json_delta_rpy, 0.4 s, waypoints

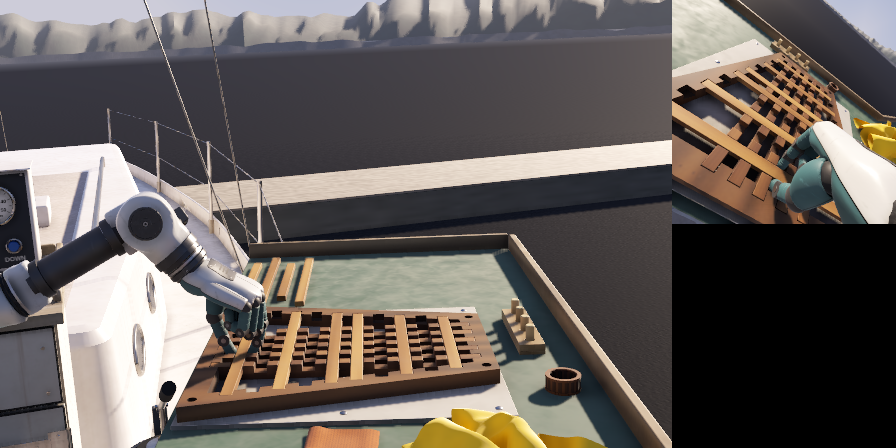R 598 -280 31, 4 6 -100, 96 -27 2, 7, tips 15 31 125, 16 61 125, 7 45 63, -10 43 56, -22 42 51. Base. Camera 464 -1411 448, 23 95 -21, 97 -25 -5

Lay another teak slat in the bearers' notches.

{"arm": {"position": {"x": 0.0, "y": 0.0, "z": 20.0}, "rotation": {"roll": 0.5, "pitch": 0.6, "yaw": 0.0}, "grip": 0.11, "thumb": {"thumb_x": 0.1, "thumb_y": -2.7, "thumb_z": -0.2}, "index": {"index_x": 0.1, "index_y": 1.9, "index_z": -0.2}, "middle": {"middle_x": 0.0, "middle_y": 0.1, "middle_z": 0.0}, "ring": {"ring_x": -0.1, "ring_y": 0.2, "ring_z": -0.1}, "little": {"little_x": 0.6, "little_y": -0.8, "little_z": 0.4}}, "base": {"forward": -0.2, "left": 0.0, "turn_left": 0.0}}
